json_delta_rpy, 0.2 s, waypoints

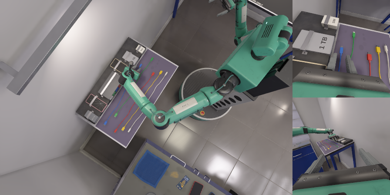R 440 -225 1055, 40 92 -7, 92 -40 -2, 110. L 595 426 897, 12 -69 -72, -99 -17 0, 28. Base. Camera 243 712 2238, 11 -12 -99, -75 -66 -1

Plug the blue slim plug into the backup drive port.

{"right": {"position": {"x": 0.0, "y": 0.5, "z": -0.4}, "rotation": {"roll": 0.1, "pitch": -0.1, "yaw": 0.0}}, "left": {"position": {"x": 5.5, "y": -33.3, "z": -28.7}, "grip": 0.22}, "base": {"forward": 0.1, "left": -0.3, "turn_left": 0.0}}
